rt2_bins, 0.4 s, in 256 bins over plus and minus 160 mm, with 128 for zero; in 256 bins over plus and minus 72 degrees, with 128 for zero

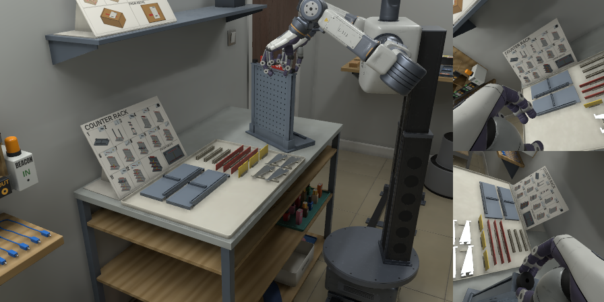R 418 32 368, -1 1 -100, 88 48 0, 18, tips 14 30 124, 23 61 125, 7 64 125, -10 42 57, -22 41 51. L 450 460 457, 0 0 -100, -100 7 0, 33, tips 15 -23 125, 24 -70 125, 6 -71 125, -10 -40 66, -21 -39 59. Base. Camera 364 1865 791, 17 -90 -40, -98 -18 -2

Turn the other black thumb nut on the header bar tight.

0 128 128 128 128 127 83 247 128 128 128 128 128 128 128 128 128 128 128 128 128 128 128 128 128 128 128 128 128 167 128 128 128 128 128 128 128 128 128 128 128 128 128 128 128 128 128 128
